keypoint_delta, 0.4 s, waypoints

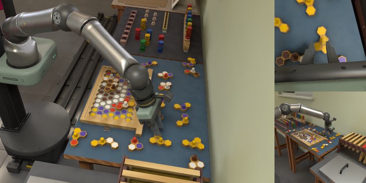R 119 717 609, 40 91 -15, -34 -1 -94, 26. Base. Camera 779, 4 67 74, 100 -6 0

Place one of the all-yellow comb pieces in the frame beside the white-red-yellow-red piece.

R508508480503498511510499509 B500500500
